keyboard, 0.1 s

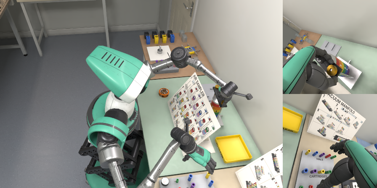R 266 940 481, 0 100 0, 97 0 -25, 96, tips 15 -12 123, 21 106 124, 4 106 125, -13 107 122, -28 104 102. L 489 966 867, 0 100 1, -39 1 -92, 35, tips 15 -22 124, 23 -72 126, 6 -71 125, -10 -40 66, -21 -39 59. Base. Camera 1188, 1 72 69, 100 -2 0

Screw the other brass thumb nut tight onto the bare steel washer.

L> x2 thumb 0 -2 0 index 0 2 0 middle 0 2 0
